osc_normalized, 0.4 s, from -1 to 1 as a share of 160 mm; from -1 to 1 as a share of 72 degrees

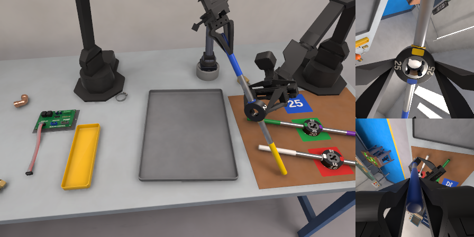R 326 -1 327, 45 46 -76, -85 -4 -53, 15. L 405 80 189, 78 -63 4, 51 67 55, 59. Camera 839 -132 647, -67 -1 -75, 2 100 -2

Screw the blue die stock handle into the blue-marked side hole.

[0.015, -0.005, 0.005, 0.307, 0.298, -0.515, 0.84, 0.000, 0.000, 0.000, -0.002, 0.002, 0.000, -0.50]
